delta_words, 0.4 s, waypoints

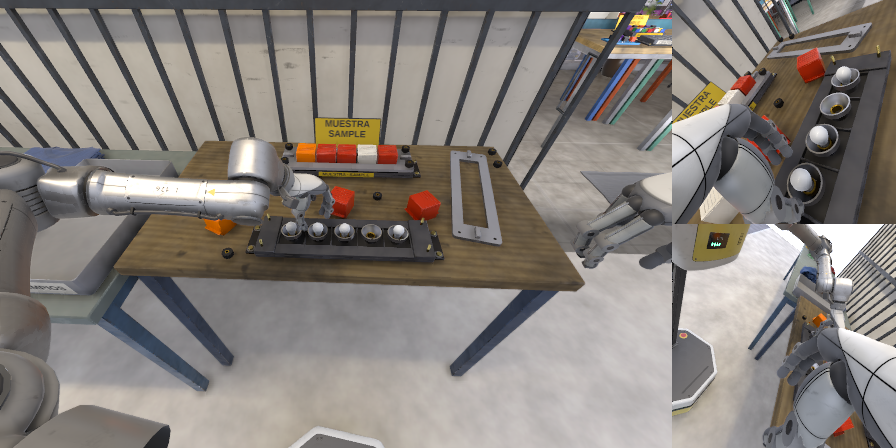R 381 296 218, 0 100 0, -98 0 18, 59, tips 12 13 134, 26 88 135, 7 88 135, -11 44 71. L -52 473 469, 4 100 -1, -68 2 -74, 49, tips 13 -18 134, 26 -83 135, 7 -82 135, -11 -43 70. Base. Head 11 46. Camera 1408, 0 72 69, 100 0 0

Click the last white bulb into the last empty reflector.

R right 0 tipaway 0 close 1t500499500i500500500m500500500r499500500 L left 126 up 23 away 85 tipleft 1 close 2t500498500i500500500m500500500r500500502 B500500500
